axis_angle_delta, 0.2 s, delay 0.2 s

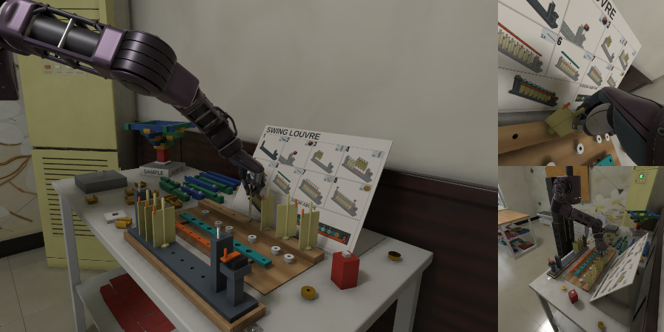R 557 -350 893, 0 1 -100, 74 -68 -1, 0, tips 13 35 105, 19 48 105, 5 47 106, -8 33 52, -18 33 47. Base. Camera 34 -905 1143, 66 71 -23, 74 -68 2

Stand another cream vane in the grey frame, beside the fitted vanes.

position: 0.0 0.0 3.2; thumb: 0.2 1.6 -0.6; index: -0.1 -0.8 -0.3; middle: 0.0 -0.9 -0.4; ring: 0.0 0.0 -0.3; little: 0.0 0.0 -0.3
base: 0.0 0.0 0.0
